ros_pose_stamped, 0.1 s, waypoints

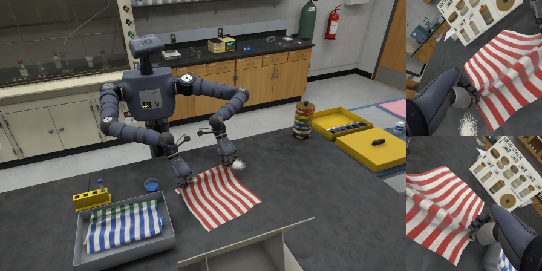R 649 131 80, 1 0 -100, 87 49 1, 0, tips 15 36 125, 22 51 126, 4 51 126, -13 48 122, -28 49 109. L 554 339 80, 1 1 -100, -95 -30 -1, 0, tips 13 -38 125, 17 -51 126, 3 -53 125, -13 -47 121, -28 -49 110. Base. Camera 1571 97 899, -84 12 -52, 17 98 -5
right_pose: {position: {x: 0.6495, y: 0.1312, z: 0.0805}, orientation: {x: 0.506, y: 0.862, z: 0.005, w: 0.006}}
right_gripper: {position: 0.0000}
right_thumb: {thumb_x: 0.0149, thumb_y: 0.0362, thumb_z: 0.1250}
right_index: {index_x: 0.0218, index_y: 0.0511, index_z: 0.1259}
right_middle: {middle_x: 0.0044, middle_y: 0.0511, middle_z: 0.1261}
right_ring: {ring_x: -0.0126, ring_y: 0.0475, ring_z: 0.1222}
right_little: {little_x: -0.0279, little_y: 0.0492, little_z: 0.1092}
left_pose: {position: {x: 0.5539, y: 0.3389, z: 0.0798}, orientation: {x: -0.807, y: 0.590, z: -0.001, w: 0.004}}
left_gripper: {position: 0.0000}
left_thumb: {thumb_x: 0.0132, thumb_y: -0.0380, thumb_z: 0.1252}
left_index: {index_x: 0.0168, index_y: -0.0514, index_z: 0.1256}
left_middle: {middle_x: 0.0029, middle_y: -0.0526, middle_z: 0.1255}
left_ring: {ring_x: -0.0125, ring_y: -0.0468, ring_z: 0.1214}
left_little: {little_x: -0.0279, little_y: -0.0493, little_z: 0.1095}
base: {forward: 0.0000, left: 0.0000, turn_left: 0.000}

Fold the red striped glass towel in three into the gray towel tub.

right_pose: {position: {x: 0.6509, y: 0.1305, z: 0.1005}, orientation: {x: 0.492, y: 0.870, z: 0.000, w: 0.001}}
right_thumb: {thumb_x: 0.0176, thumb_y: 0.0608, thumb_z: 0.1158}
right_index: {index_x: 0.0193, index_y: 0.0372, index_z: 0.1206}
right_middle: {middle_x: 0.0048, middle_y: 0.0444, middle_z: 0.1227}
right_ring: {ring_x: -0.0125, ring_y: 0.0476, ring_z: 0.1219}
right_little: {little_x: -0.0278, little_y: 0.0499, little_z: 0.1092}
left_pose: {position: {x: 0.5584, y: 0.3394, z: 0.0996}, orientation: {x: -0.814, y: 0.581, z: 0.000, w: -0.001}}
left_thumb: {thumb_x: 0.0178, thumb_y: -0.0642, thumb_z: 0.1147}
left_index: {index_x: 0.0193, index_y: -0.0363, index_z: 0.1196}
left_middle: {middle_x: 0.0041, middle_y: -0.0462, middle_z: 0.1226}
left_ring: {ring_x: -0.0125, ring_y: -0.0465, ring_z: 0.1212}
left_little: {little_x: -0.0278, little_y: -0.0502, little_z: 0.1095}
base: {forward: 0.0000, left: 0.0000, turn_left: -0.001}
